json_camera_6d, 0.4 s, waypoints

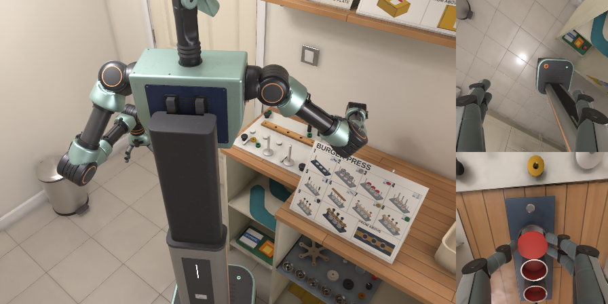R 517 13 1665, 4 74 67, 63 -54 56, 43, tips 0 -31 145, 12 29 147, -12 30 147. L -353 30 1605, 3 75 66, 99 6 -11, 126, tips 0 75 145, 12 -74 147, -12 -74 147. Base. Camera 1203, -3 -75 -66
{"right": {"position": [0.517, 0.013, 1.665], "rotation": [-0.777, -0.397, 0.489, 0.628, -0.539, 0.561], "gripper": 0.043, "thumb": [0.000, -0.031, 0.145], "index": [0.012, 0.029, 0.147], "middle": [-0.012, 0.030, 0.147]}, "left": {"position": [-0.353, 0.030, 1.605], "rotation": [0.123, -0.663, 0.739, 0.992, 0.061, -0.111], "gripper": 0.126, "thumb": [0.000, 0.075, 0.145], "index": [0.012, -0.074, 0.147], "middle": [-0.012, -0.074, 0.147]}, "base": [0.000, 0.000, 0.000]}

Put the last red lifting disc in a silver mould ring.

{"right": {"position": [0.516, 0.019, 1.673], "rotation": [-0.777, -0.397, 0.489, 0.628, -0.539, 0.561], "gripper": 0.028, "thumb": [0.000, -0.029, 0.145], "index": [0.012, 0.027, 0.147], "middle": [-0.012, 0.028, 0.147]}, "left": {"position": [-0.353, 0.030, 1.605], "rotation": [0.123, -0.662, 0.740, 0.992, 0.060, -0.111], "gripper": 0.126, "thumb": [0.000, 0.075, 0.145], "index": [0.012, -0.074, 0.147], "middle": [-0.012, -0.074, 0.147]}, "base": [0.000, 0.000, 0.000]}
